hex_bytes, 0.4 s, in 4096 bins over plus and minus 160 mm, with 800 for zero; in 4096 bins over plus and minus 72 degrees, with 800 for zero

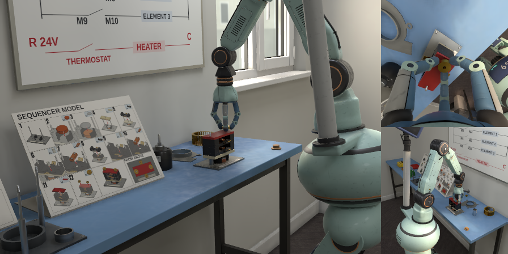R 117 319 1640, 0 100 0, 81 0 -59, 26, tips 0 -21 146, 18 10 147, -19 11 147. Base. Camera 445, -1 19 98, 100 4 0

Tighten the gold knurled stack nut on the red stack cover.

7FB8038007FE800981F0980084A7EA7AE7D67D88597D57D7800800800
